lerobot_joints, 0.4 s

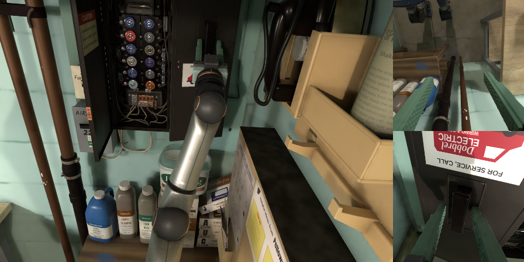R joints 123 8 13 44 5 -56 -18, 574 -354 1683, 92 -2 39, 2 100 0, 40. L joints 164 17 -146 58 -25 115 -160, 382 232 1335, 0 0 -100, 0 100 0, 80. Torso joints 329. Camera -123 -291 1811, 87 -6 -49, -3 -100 7
{"right_j1.pos": 122.6, "right_j2.pos": 7.9, "right_j3.pos": 13.4, "right_j4.pos": 44.5, "right_j5.pos": 5.3, "right_j6.pos": -55.6, "right_j7.pos": -18.0, "right_grip.pos": 50, "left_j1.pos": 164.3, "left_j2.pos": 17.0, "left_j3.pos": -146.0, "left_j4.pos": 58.3, "left_j5.pos": -25.2, "left_j6.pos": 115.2, "left_j7.pos": -160.5, "left_grip.pos": 100, "t1.pos": 329.1}

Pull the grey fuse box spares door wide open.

{"right_j1.pos": 118.4, "right_j2.pos": 3.7, "right_j3.pos": 8.4, "right_j4.pos": 58.1, "right_j5.pos": -5.7, "right_j6.pos": -63.2, "right_j7.pos": -9.4, "right_grip.pos": 50, "left_j1.pos": 164.3, "left_j2.pos": 17.1, "left_j3.pos": -146.0, "left_j4.pos": 58.3, "left_j5.pos": -25.2, "left_j6.pos": 115.2, "left_j7.pos": -160.5, "left_grip.pos": 100, "t1.pos": 329.1}
